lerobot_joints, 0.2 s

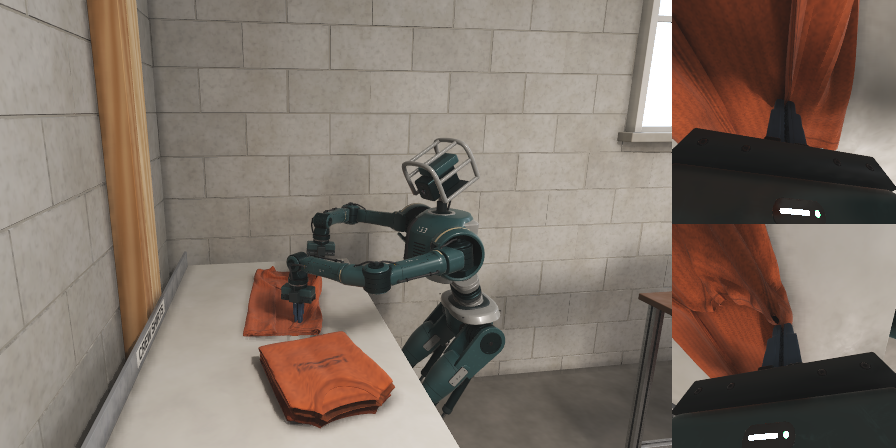R joints 92 40 -85 102 90 -94 155, 470 -158 895, 6 1 -100, -100 5 -6, 2. L joints 83 20 -84 65 83 -90 -73, 573 116 819, 0 -1 -100, -89 46 0, 3. Torso joints 288. Base. Camera 670 1663 1527, -14 -96 -23, -99 14 0
{"right_j1.pos": 91.7, "right_j2.pos": 40.2, "right_j3.pos": -84.9, "right_j4.pos": 102.0, "right_j5.pos": 89.7, "right_j6.pos": -93.5, "right_j7.pos": 154.6, "right_grip.pos": 2, "left_j1.pos": 83.1, "left_j2.pos": 19.8, "left_j3.pos": -84.5, "left_j4.pos": 65.1, "left_j5.pos": 82.9, "left_j6.pos": -89.8, "left_j7.pos": -72.6, "left_grip.pos": 2, "t1.pos": 287.9, "forward.pos": 0.0, "left.pos": 0.0, "turn_left.pos": 0.0}

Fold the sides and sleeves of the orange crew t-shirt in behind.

{"right_j1.pos": 91.7, "right_j2.pos": 40.2, "right_j3.pos": -84.9, "right_j4.pos": 102.1, "right_j5.pos": 89.7, "right_j6.pos": -93.5, "right_j7.pos": 154.6, "right_grip.pos": 0, "left_j1.pos": 83.7, "left_j2.pos": 21.3, "left_j3.pos": -84.0, "left_j4.pos": 67.1, "left_j5.pos": 83.3, "left_j6.pos": -90.8, "left_j7.pos": -72.0, "left_grip.pos": 5, "t1.pos": 287.9, "forward.pos": 0.2, "left.pos": -0.1, "turn_left.pos": 0.0}
